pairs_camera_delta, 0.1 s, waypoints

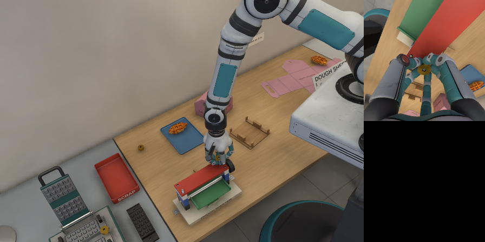R 144 146 1197, 14 72 68, -25 -64 72, 22, tips 0 -19 146, 14 -12 145, 16 10 145, -3 19 146, -19 0 146. Base. Camera 1846, -13 -72 -69

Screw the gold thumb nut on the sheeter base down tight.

position x=+0 y=+0 z=+0 rotation rx=-1.2 ry=-6.6 rz=-6.4 grip=-15 thumb thumb_x=+1 thumb_y=+21 thumb_z=-13 index index_x=-20 index_y=+25 index_z=-19 middle middle_x=-28 middle_y=-13 middle_z=-18 ring ring_x=+1 ring_y=-35 ring_z=-21 little little_x=+32 little_y=-11 little_z=-20 | base forward=+0 left=+0 turn_left=+0.0
